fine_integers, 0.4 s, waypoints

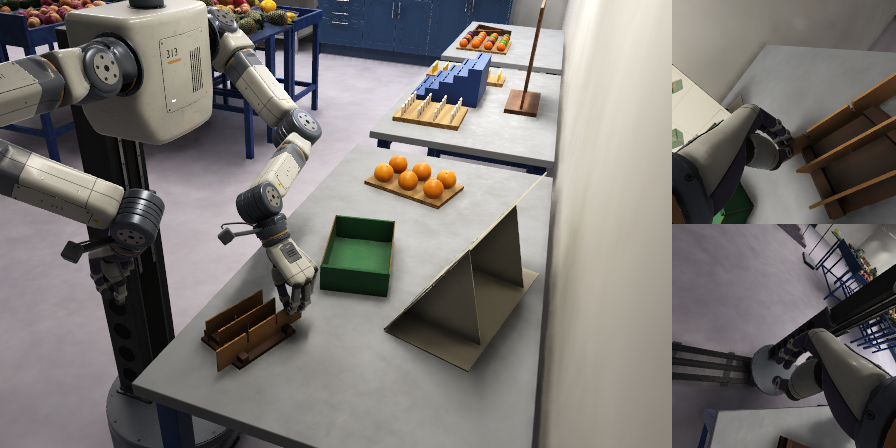R 220 -411 992, 0 0 -100, -93 36 0, 18, tips 15 30 124, 24 63 126, 6 63 126, -10 40 66, -21 39 60. L 485 -220 905, 0 0 -100, -93 37 0, 0, tips 15 -39 124, 24 -53 125, 6 -52 126, -10 -40 63, -21 -39 57. Base. Camera 862 -1039 1624, -29 82 -50, 94 35 4
22014,-41126,99226,17704,-25950,4,1766,1465,3034,12421,2352,6319,12556,604,6280,12557,-993,4011,6604,-2077,3902,5955,48485,-21964,90538,-17660,25975,8,0,1517,-3924,12419,2357,-5313,12503,607,-5246,12552,-969,-4024,6252,-2078,-3917,5654,0,0,0

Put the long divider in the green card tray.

27493,-35600,98552,17708,-25951,4,1750,1482,3074,12431,2399,6376,12531,603,6299,12564,-976,4022,6585,-2065,3907,5977,48585,-21737,94678,-17775,25901,-11,10,1617,-5127,11984,2285,-4959,12371,546,-4595,12229,-956,-4008,5765,-2047,-3921,5283,-2,11,0
